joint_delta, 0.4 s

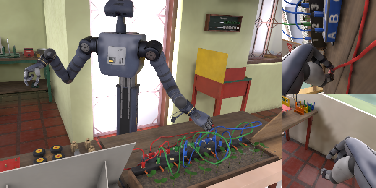R joints -11 37 32 140 31 -89 51, 419 -413 214, 36 16 -92, 74 -65 17, 15, tips 15 25 124, 15 68 126, 6 43 74, -10 40 66, -21 39 59. L joints -26 21 30 115 -24 -71 11, 263 620 31, -38 62 -68, -81 -58 -8, 2, tips 9 -32 125, 18 -53 126, 7 -45 64, -10 -42 57, -22 -42 51. Torso joints 719. Base. Camera 1451 557 611, -91 -26 -32, -29 96 4

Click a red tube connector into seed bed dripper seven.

R500500500500500500500499t500500500i500500500m500500500r500500499l500500500 L499490494470483532519498t501497500i500502500m500500501r500500501l501500500 B500500500
